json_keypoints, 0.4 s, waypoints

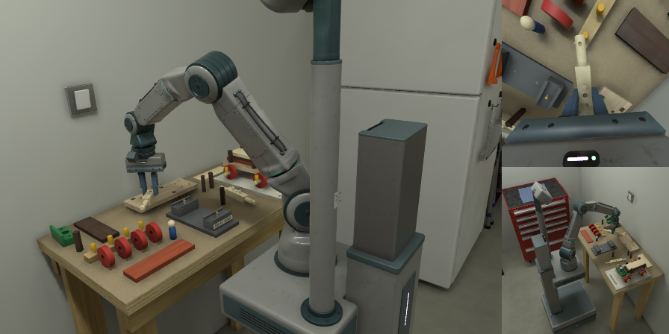R 560 112 96, 0 0 -100, 79 62 0, 23. Base. Camera -415 743 575, 62 -71 -35, -76 -64 -5
{"arm": {"points": [560.5, 111.5, 216.2, 543.5, 98.3, 96.2, 577.3, 124.8, 96.2]}, "base": [0.0, 0.0, 0.000]}

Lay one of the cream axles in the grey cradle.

{"arm": {"points": [510.9, 45.0, 212.1, 500.8, 43.6, 92.1, 520.6, 45.9, 92.1]}}
